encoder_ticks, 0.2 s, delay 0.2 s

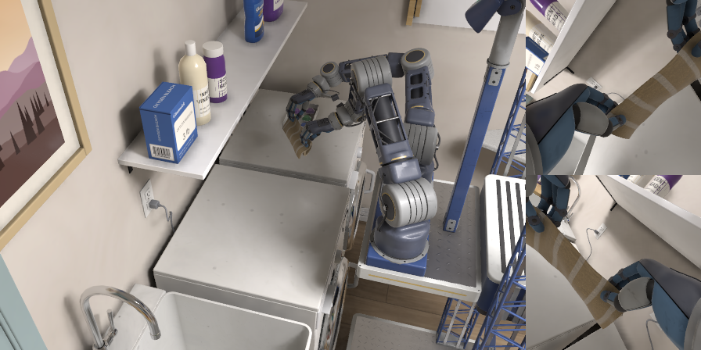R joints 91 76 71 93 -9 46 -79, 638 -402 270, 20 37 -91, 72 57 39, 1, tips 13 34 103, 17 48 105, 4 47 104, -11 45 103. L joints -56 47 15 100 99 -71 -27, 562 -276 270, 38 3 -93, -82 -45 -35, 0, tips 14 -36 102, 17 -48 105, 3 -48 105, -11 -44 103. Torso joints 736. Camera 259 1223 1377, 23 -73 -64, -96 -29 -1
3082,2918,2850,3103,1944,2574,1144,1,13,34,103,17,48,105,4,47,104,-11,45,103,1413,2580,2216,3190,3180,1243,1743,0,14,-36,102,17,-48,105,3,-48,105,-11,-44,103,736

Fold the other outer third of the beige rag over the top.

3131,2832,2905,3080,1998,2613,1201,0,15,49,97,17,37,101,3,45,103,-11,44,102,1422,2490,2243,3150,3196,1233,1594,0,15,-49,96,17,-38,101,4,-44,103,-11,-45,103,736
